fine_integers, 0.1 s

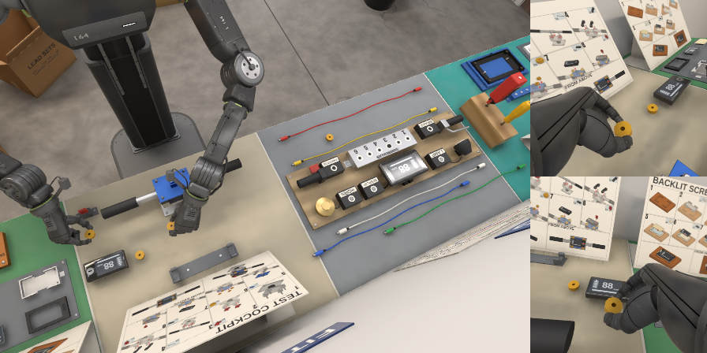R 511 -248 89, 17 46 -87, 94 -34 0, 11, tips 13 22 104, 12 55 105, 5 36 56, -8 35 50, -18 34 45. L 579 -41 90, -21 -46 -86, -91 42 0, 11, tips 12 -23 104, 12 -55 105, 6 -38 53, -8 -35 47, -18 -35 43. Base. Camera 869 12 1015, -32 25 -92, 43 90 9
51053,-24818,8940,-22799,-16042,-5956,1128,1287,2206,10445,1250,5542,10533,541,3645,5634,-801,3465,5019,-1795,3355,4542,57886,-4065,8953,14428,-22503,3906,1080,1230,-2326,10398,1248,-5535,10516,575,-3796,5256,-829,-3457,4748,-1800,-3475,4289,0,0,0

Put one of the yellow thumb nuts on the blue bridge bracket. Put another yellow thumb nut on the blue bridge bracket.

50111,-21615,13994,-21152,-17670,-5526,0,1389,2717,10343,1348,5049,10436,538,3678,5770,-809,3486,5036,-1784,3352,4642,55968,-2839,14770,14597,-22315,3923,0,1425,-3545,10101,1460,-4280,10170,576,-3801,5248,-828,-3554,4701,-1757,-3462,4296,-1,-6,0
